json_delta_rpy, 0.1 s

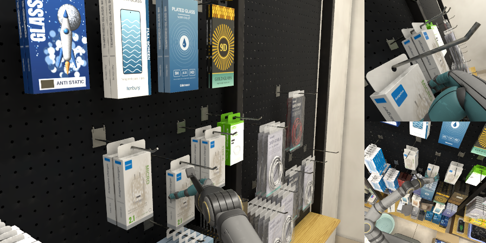R 610 -75 1189, 95 -1 -31, 0 -100 4, 71, tips 13 -5 105, 17 79 106, 3 79 106. Camera 100 545 1510, 63 -76 -18, -77 -64 -2

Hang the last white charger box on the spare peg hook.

{"arm": {"position": {"x": -0.6, "y": 0.2, "z": 0.4}, "rotation": {"roll": 0.2, "pitch": 0.1, "yaw": -0.2}, "grip": 0.70}}
